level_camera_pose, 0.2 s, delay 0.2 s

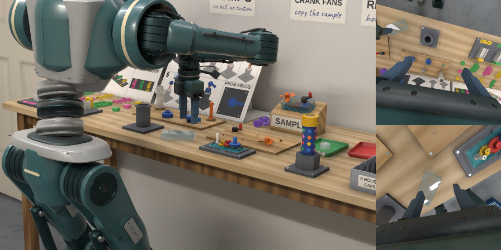R 9 483 1877, 1 100 0, 46 -1 -89, 64. L -176 257 2069, 0 100 0, -77 0 64, 110. Base. Camera 562, 0 26 97, 100 -1 0
R502621719501600500546499411064 L456564767500600500423500564110 B500500500

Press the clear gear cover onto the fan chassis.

R496622725501600500493500400064
